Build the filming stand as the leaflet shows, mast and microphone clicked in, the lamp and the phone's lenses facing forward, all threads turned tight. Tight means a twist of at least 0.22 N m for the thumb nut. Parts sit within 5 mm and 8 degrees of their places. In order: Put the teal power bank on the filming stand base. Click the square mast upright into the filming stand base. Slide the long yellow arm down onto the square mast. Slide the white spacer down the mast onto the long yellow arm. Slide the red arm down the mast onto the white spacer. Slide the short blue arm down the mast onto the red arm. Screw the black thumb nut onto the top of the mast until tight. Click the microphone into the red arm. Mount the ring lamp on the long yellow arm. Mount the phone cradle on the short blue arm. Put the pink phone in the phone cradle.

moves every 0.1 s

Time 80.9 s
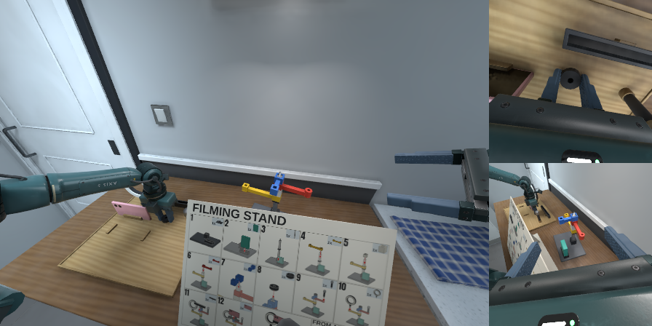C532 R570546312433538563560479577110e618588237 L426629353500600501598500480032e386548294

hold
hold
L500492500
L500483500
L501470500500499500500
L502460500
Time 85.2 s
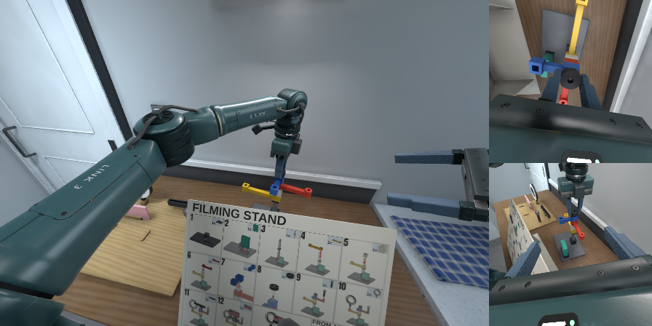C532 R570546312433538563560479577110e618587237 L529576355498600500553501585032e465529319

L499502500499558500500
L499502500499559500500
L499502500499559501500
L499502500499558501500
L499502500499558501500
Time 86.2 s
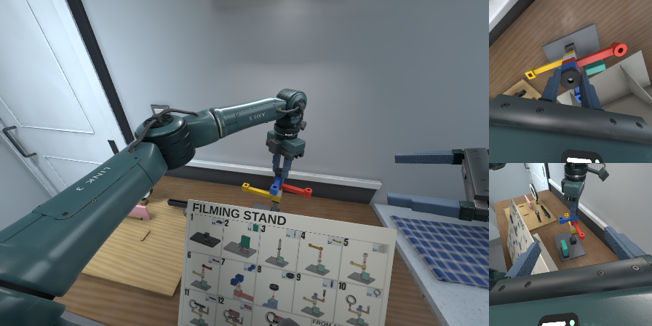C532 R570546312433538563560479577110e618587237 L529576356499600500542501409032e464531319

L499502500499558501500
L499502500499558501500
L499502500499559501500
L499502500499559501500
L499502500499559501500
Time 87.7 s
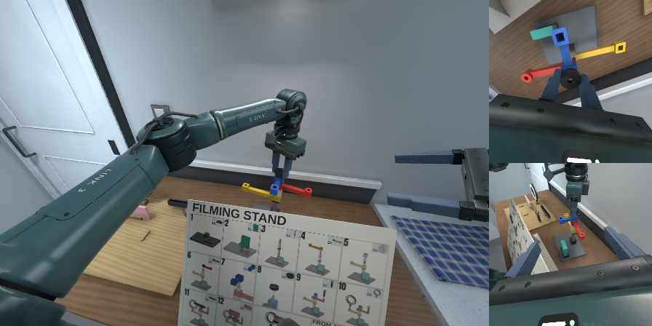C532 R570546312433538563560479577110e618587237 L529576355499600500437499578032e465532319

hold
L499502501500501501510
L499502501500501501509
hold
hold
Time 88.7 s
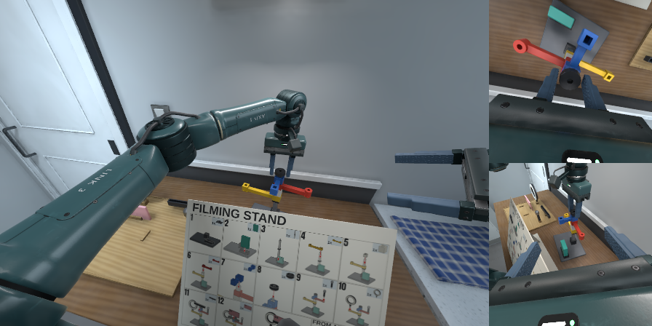C532 R570546312433538563560479577110e618587237 L528576356498600500401498510041e465532319

L500499500501441500500
L501499500501441500500
L500500500501440500500
L500500500501440499500
L500500500501440499500
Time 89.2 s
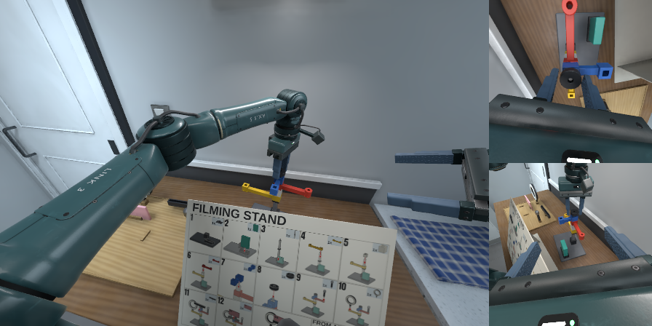C532 R570546312433538563560479577110e618587237 L529576356498600500446499416041e465532319

L500499500500441500500
L500499500500441500500
L500500500501441500500
L500500500501440500500
L500499500501440499500
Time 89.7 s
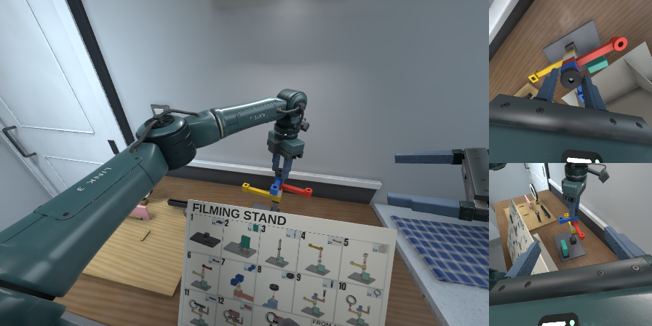C532 R570546312433538563560479577110e618587237 L529576355498600500552501414041e465531319

L500499500501440500500
L500500500501441500500
L500500500501441500500
L500500500500441500500
L500500500500441500500
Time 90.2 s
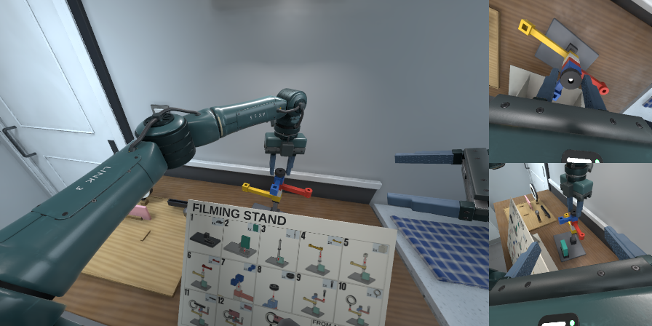C532 R570546312433538563560479577110e618587237 L529576356498600500600502508041e465530319

L500500500501441500500
L500499500501441500500
L500499500501440500500e498494498
L500500500501441500500
L500500500501441499500
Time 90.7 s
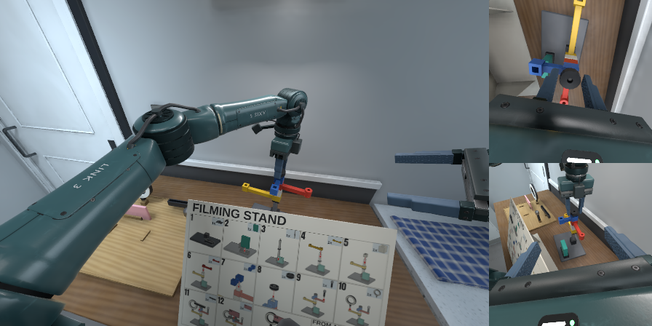C532 R570546312433538563560479577110e618587237 L529575356498600500538500593041e465528318

L500500500500441499500
L500499500500454500500
L500500500500477500500
hold
hold
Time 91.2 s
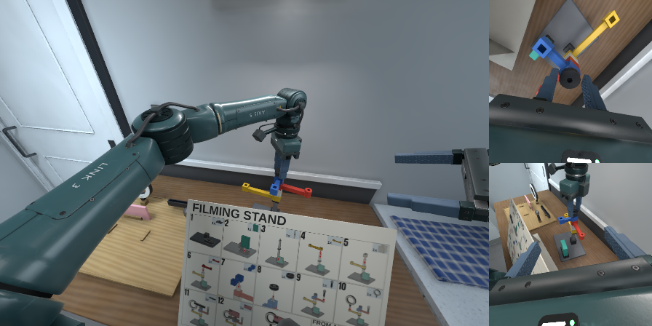C532 R570546312433538563560479577110e618587237 L529575356498600500485500599041e464528318

L500500500
L500500500500500500460
hold
hold
hold
L500500501500513500500
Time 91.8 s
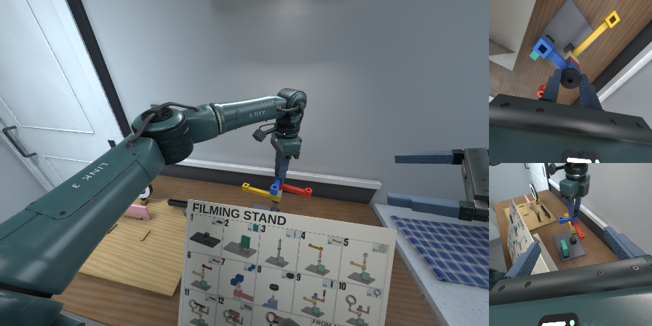C532 R570546312433538563560479577110e618587237 L529575355498600500485500599031e464528318

L500500500500537500500
L500500500500553500500
L500500500499558501500
L500500500499559501500
L500500500499560500500
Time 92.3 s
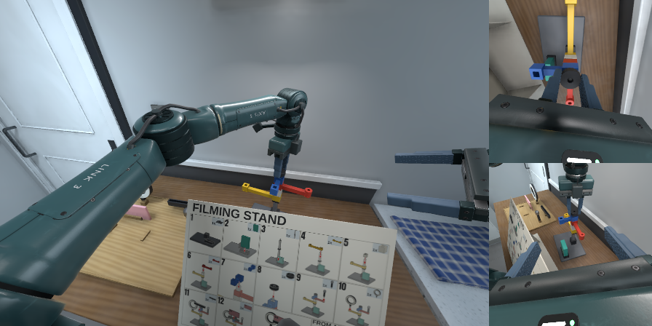C532 R570546312433538563560479577110e618587237 L529575356498600500569501573031e465529319

L500500500499560500500
L500500500499560500500
L500500500499559501500
L499500500499559501500
L499500500499559501500
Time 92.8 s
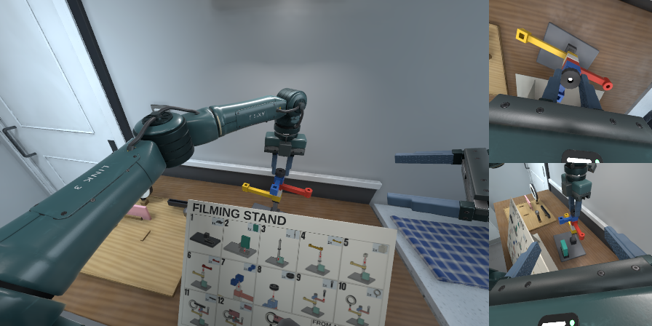C532 R570546312433538563560479577110e618587237 L529575356499600501596501471031e464530319

L499500500499559502500
L499500500499559502500
L499500500499559502500
L498500500500559502500
L498500500500559502500
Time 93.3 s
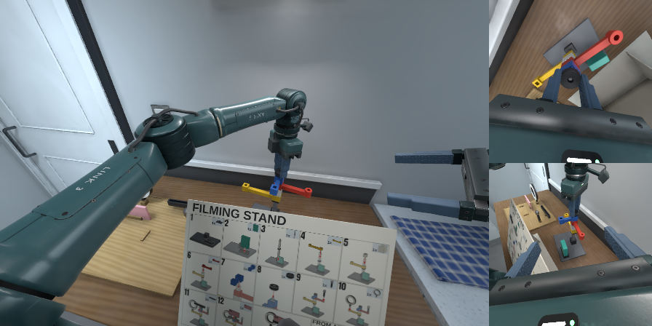C532 R570546312433538563560479577110e618587237 L529576355499600500517500401031e464531319

L499500500500559501500
L499500501500559501500
L499500501500560501500
L499500501500560501500
L499500501500560501500
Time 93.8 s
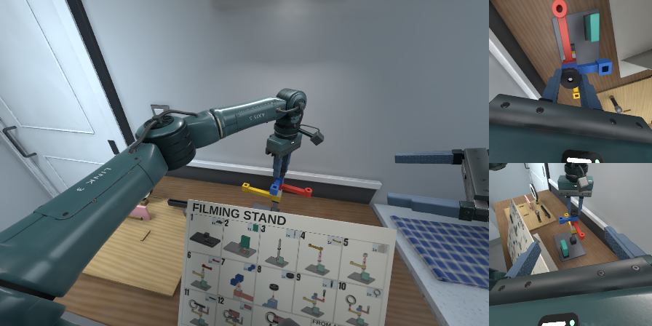C532 R570546312433538563560479577110e618587237 L529576355499600499419499441031e464531319

L499500501500559501500
L499500501500559501500
L499500501500559501500
L499500501500559501500
L499500501500559501500
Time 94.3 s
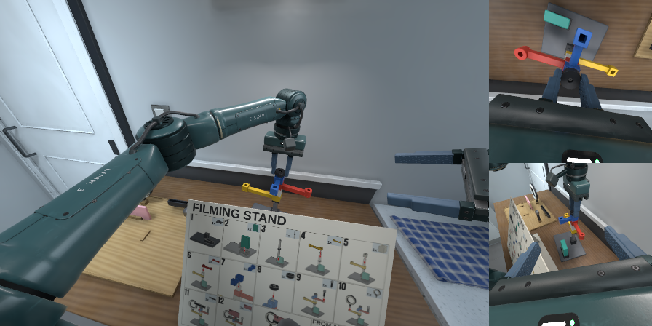C532 R570546312433538563560479577110e618587237 L529576355499600500411499545031e464532319

L499500501500547501500
L500500501500522501500
L500500501500506501500
hold
hold
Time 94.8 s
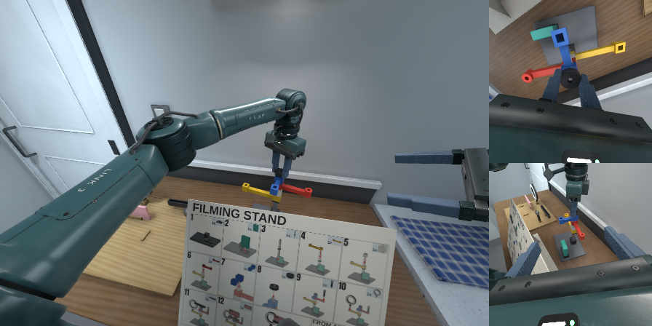C532 R570546312433538563560479577110e618587237 L529576355499600500437500578031e464532319

L500500501500499501511
hold
L500500500
hold
L500500499501487500500
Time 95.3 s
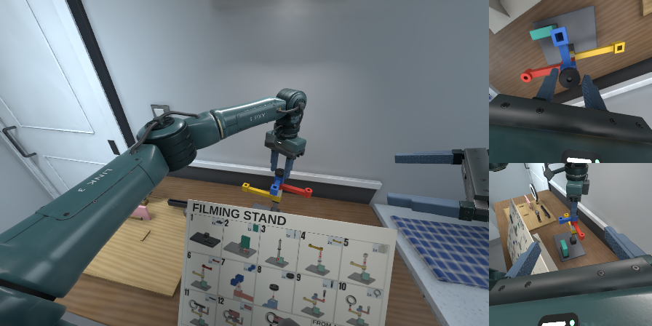C532 R570546312433538563560479577110e618587237 L529576356498600500437499578042e465532319

L500500500501464500500
L500500500500447500500
L500500500500442500500
L500500500501441500500
L500500500501440500500
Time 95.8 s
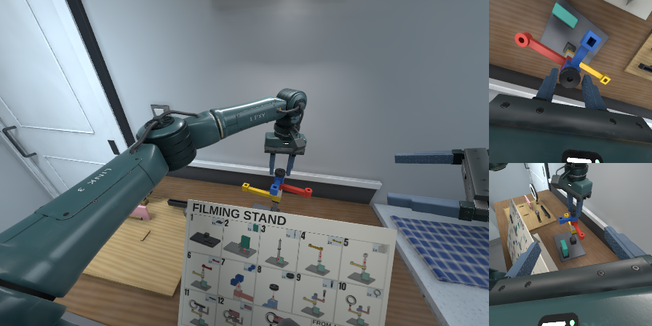C532 R570546312433538563560479577110e618587237 L529576356498600500400498499042e465532319

L500500500501440500500
L500500500501440500500
L501500500501440499500
L500500500501441499500
L500500500500441499500
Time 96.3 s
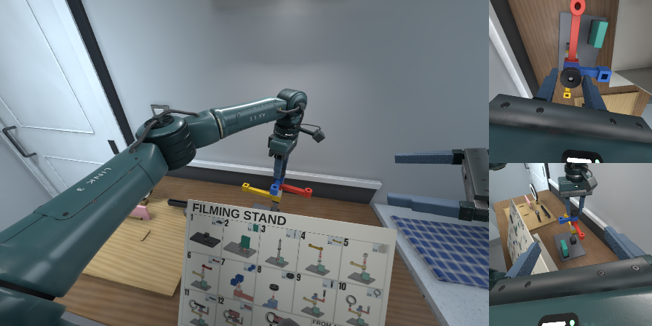C532 R570546312433538563560479577110e618587237 L529576356498600500457499410042e465531319

L500500500500441500500
L500500500501440500500
L500500500501440500500
L500500500501441500500
L500500500501441500500
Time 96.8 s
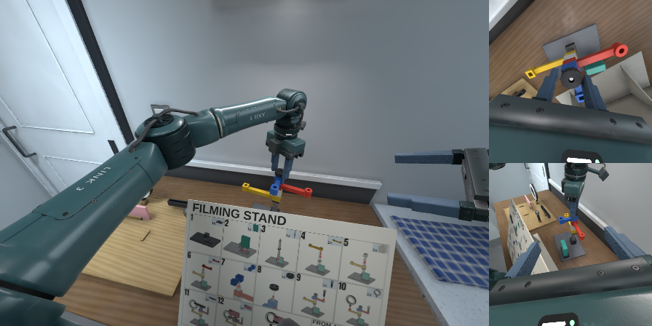C532 R570546312433538563560479577110e618587237 L529576356498600500561501421042e465531319

L500500500501441500500
L500500500500441500500
L500500500500441499500
L500500500501440500500
L500500500501441500500
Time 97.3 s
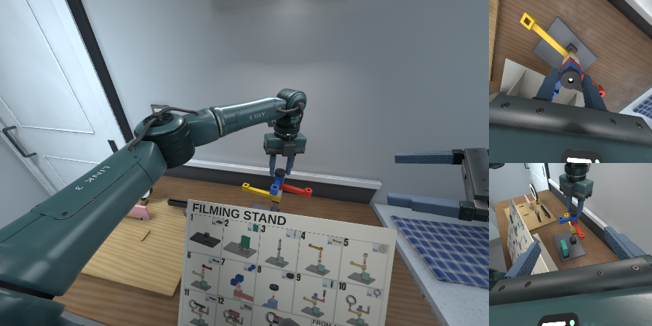C532 R570546312433538563560479577110e618587237 L529576356498600500598502519042e465530319

L500500500501440500500
L500500500501440500500
L500500500500441500500
L500500500500441499500
L500500500501441499500
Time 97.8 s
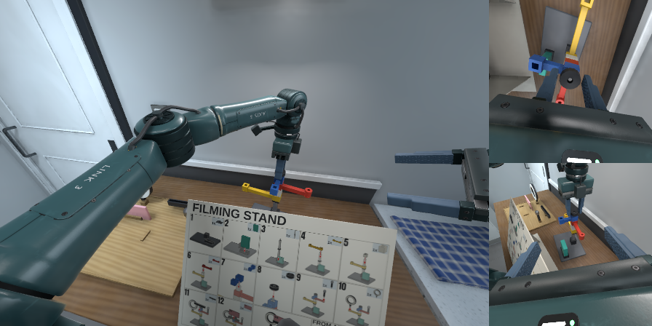C532 R570546312433538563560479577110e618587237 L529576356498600500527501596042e465529319

L500499500501453500500
L500499500500477500500
L500500500
hold
hold
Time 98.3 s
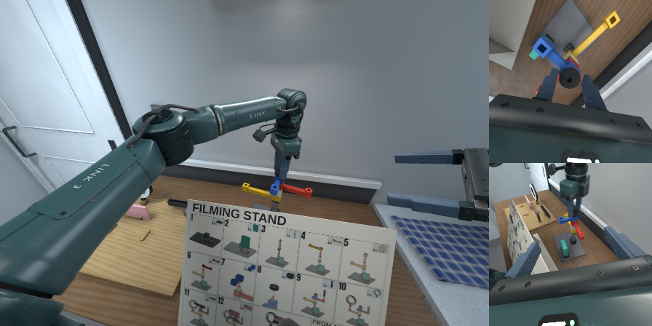C532 R570546312433538563560479577110e618587237 L529576356498600500484500599042e464529319

L500500500500501500460
L500500500500500500460
L500500500500500500464
hold
L500500500500513500500
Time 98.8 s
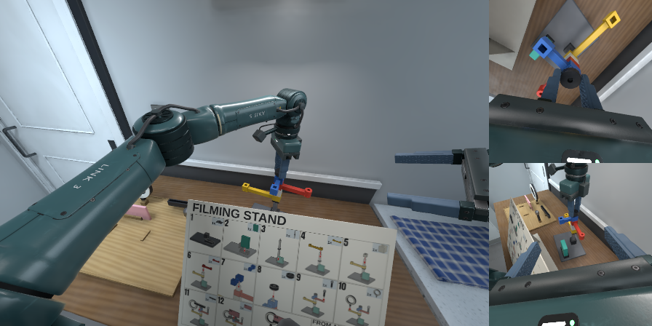C532 R570546312433538563560479577110e618587237 L529576355498600500487500599033e464529319

L500500500500537501500
L500500501500553501500
L500500500499559500500
L500500500499559500500
L500500500499560501500
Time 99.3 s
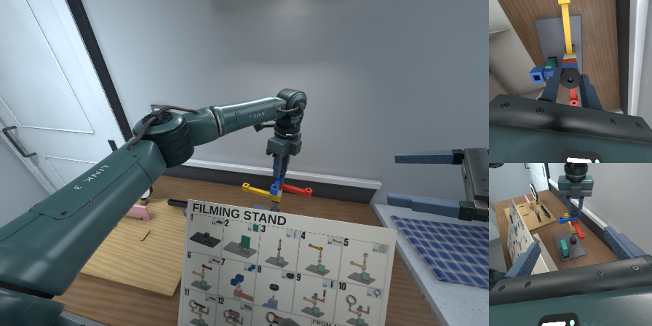C532 R570546312433538563560479577110e618587237 L529576356499600500576501565033e464530319

L499500500499559501500
L499500500499559501500
L499501500499559501500
L499501500499559502500
L499501500499559502500
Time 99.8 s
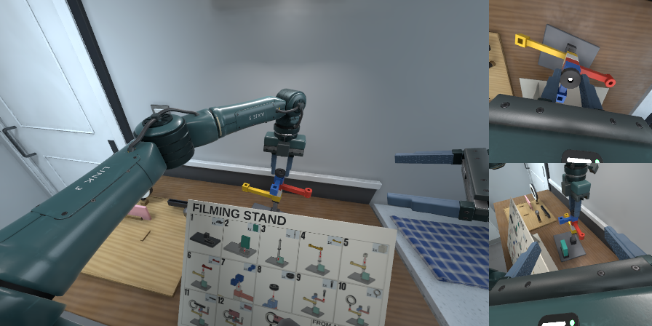C532 R570546312433538563560479577110e618587237 L529576356499600500592501461033e464531319

L499501500500560502500
L499501500500560501500
L499501500500560501500
L499501500500560502500
L499501500500559502500
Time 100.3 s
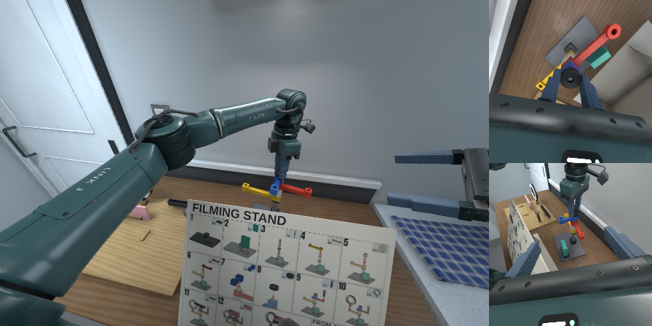C532 R570546312433538563560479577110e618587237 L529576355499600500506500400033e464531319

L499501501500559501500
L499501501500559501500
L499501501500560501500
L499501501499559500500
L499501501499559500500
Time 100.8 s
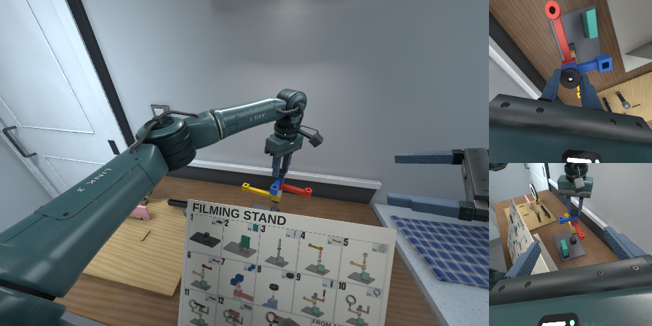C532 R570546312433538563560479577110e618587237 L529576356499600500413499450033e464532319

L499501501499560501500
L499501501499559501500
L499501501499559501500
L499501501500559501500
L499501501500560501500
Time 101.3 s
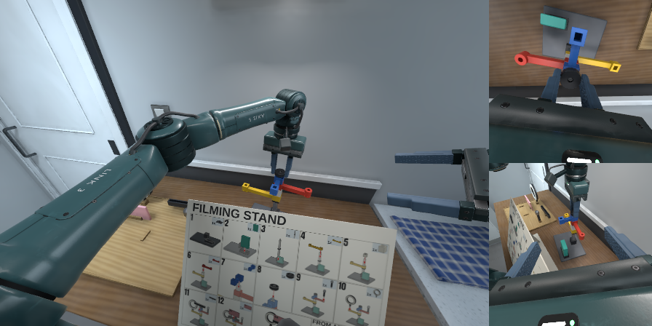C532 R570546312433538563560479577110e618587237 L529576355499600500416499555033e464532319

L499501501500547501500
L499501501500523501500
hold
hold
L500501501500500501510
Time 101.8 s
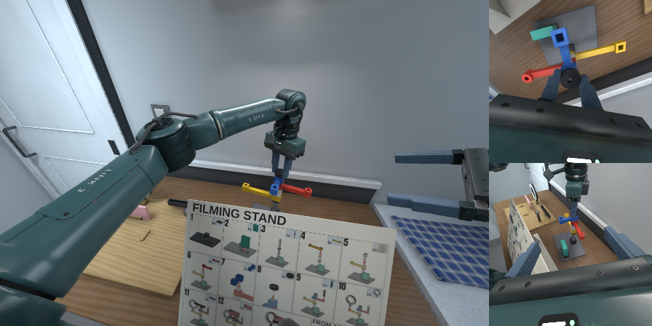C532 R570546312433538563560479577110e618587237 L529576356499600500438500578033e464533319

L500501501500500501509
hold
L500499499
L500499499500495500500
L500500500501475500500
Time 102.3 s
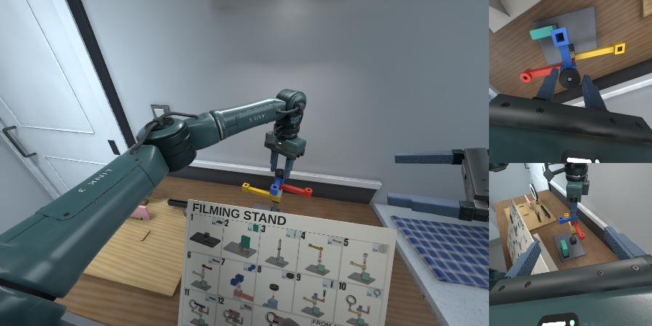C532 R570546312433538563560479577110e618587237 L529576356498600500432499574042e465532319

L500500500501453500500
L500500500500443500500
L500500500500441500500
L500500500501440500500
L500500500501440500500
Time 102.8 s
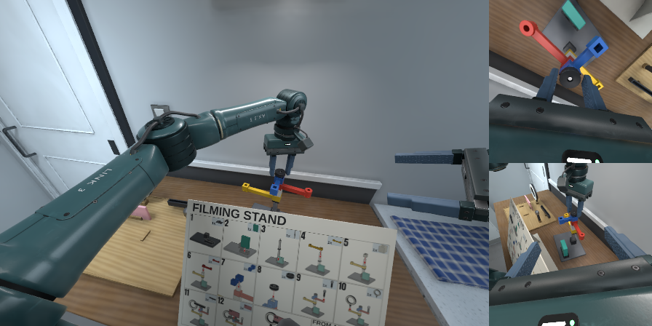C532 R570546312433538563560479577110e618587237 L529576356498600500403498477042e465532319

L500500500501441500500
L501500500501441500500
L501500500501441499500
L500500500501441499500
L499500500500440499500
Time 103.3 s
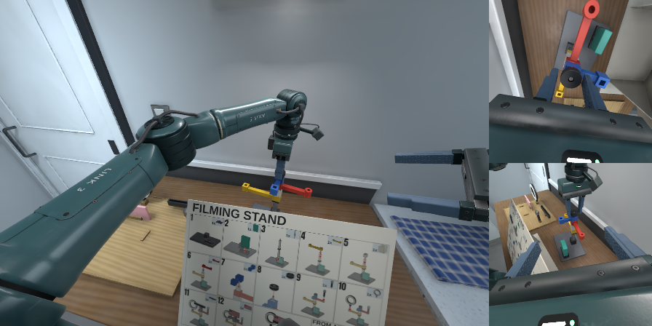C532 R570546312433538563560479577110e618587237 L529576356498600500477500403042e465532319

L500500500500440500500
L500500500501441500500
L500500500501441500500
L500499500501440500500
L500499500501441500500
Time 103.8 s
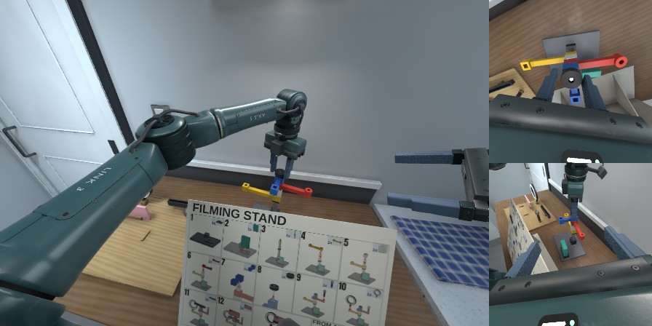C532 R570546312433538563560479577110e618587237 L529576356498600500577502436042e465531319

L500500500501441500500
L500500500500441500500
L500500500500441499500
L500500500501441500500
L500500500501441500500
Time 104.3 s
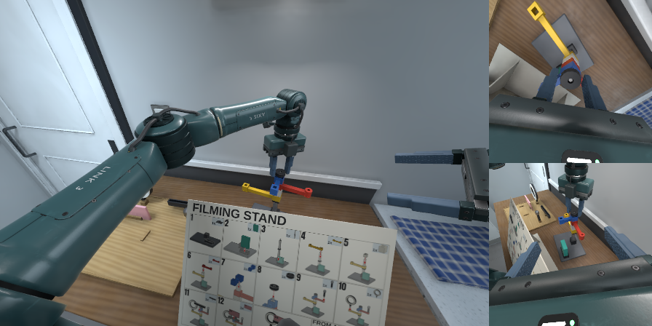C532 R570546312433538563560479577110e618587237 L529576356498600500592502540042e465530319

L500500499501441500500
L500500500501440500500e500495499
L500500500500441500500
L500500500500441499500
L500500500501445500500
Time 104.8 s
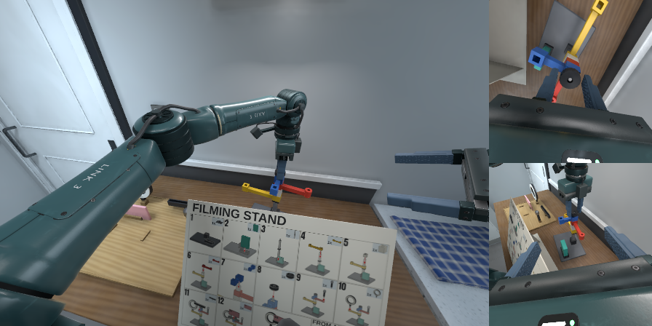C532 R570546312433538563560479577110e618587237 L529576356498600500506500600042e464529319

L500500500501465500500
L500500500500488500500
L500500500
hold
L500500500500500500460
